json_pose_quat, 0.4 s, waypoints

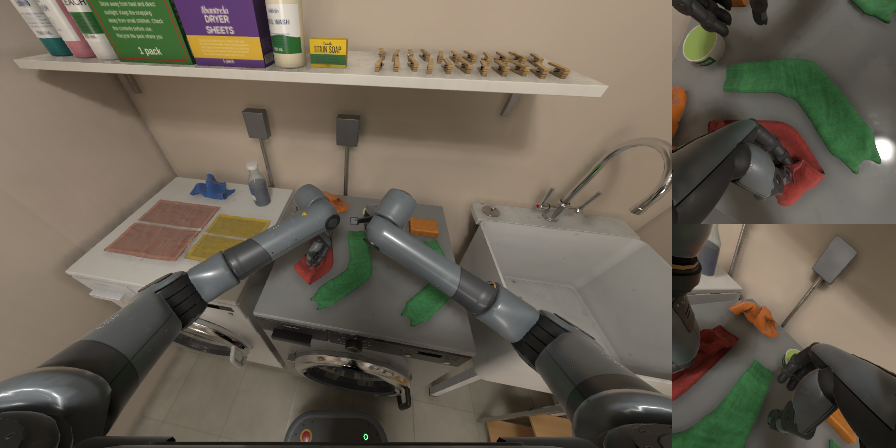R 599 -109 958, 0 1 -100, 100 2 0, 37, tips 16 20 123, 26 74 125, 6 74 125, -15 74 121. L 533 81 889, -44 45 -77, -53 56 63, 0, tips 17 -45 120, 25 -59 125, 6 -56 124, -13 -51 121. Base. Head 0 46. Camera 131 0 1477, 70 0 -72, 0 -100 0
{"right": {"position": [0.599, -0.109, 0.958], "rotation": [0.004, -0.699, -0.716, -0.004], "gripper": 0.037, "thumb": [0.016, 0.020, 0.123], "index": [0.026, 0.074, 0.125], "middle": [0.006, 0.074, 0.125], "ring": [-0.015, 0.074, 0.121]}, "left": {"position": [0.533, 0.081, 0.889], "rotation": [0.129, 0.351, -0.874, -0.311], "gripper": 0.000, "thumb": [0.017, -0.045, 0.120], "index": [0.025, -0.059, 0.125], "middle": [0.006, -0.056, 0.124], "ring": [-0.013, -0.051, 0.121]}, "base": [0.000, 0.000, 0.000], "head": [0.001, 0.799]}

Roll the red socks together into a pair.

{"right": {"position": [0.600, -0.109, 0.958], "rotation": [0.000, -0.697, -0.717, -0.008], "thumb": [0.016, 0.020, 0.124], "index": [0.026, 0.073, 0.124], "middle": [0.006, 0.073, 0.125]}, "left": {"position": [0.535, 0.079, 0.881], "rotation": [0.139, 0.348, -0.862, -0.340], "thumb": [0.021, -0.068, 0.108], "index": [0.023, -0.039, 0.116], "middle": [0.006, -0.047, 0.120], "ring": [-0.013, -0.052, 0.121]}}
